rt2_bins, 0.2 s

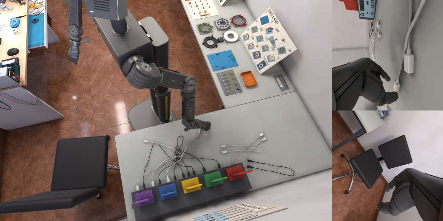R 335 -341 1039, 39 -18 -90, 42 91 1, 15, tips 13 20 105, 13 59 105, 6 37 62, -8 34 55, -18 33 50. L -258 441 804, -65 -28 -71, 39 -92 0, 16, tips 13 -20 104, 13 -59 105, 5 -36 62, -8 -34 55, -18 -32 50. Base. Camera 199 667 2103, -18 -33 -93, -86 50 -1

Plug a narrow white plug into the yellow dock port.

0 128 128 128 128 128 128 206 128 128 128 128 128 128 128 128 128 128 128 128 128 128 128 128 128 122 128 128 128 206 128 128 128 128 128 128 128 128 128 128 128 128 128 128 128 128 128 128
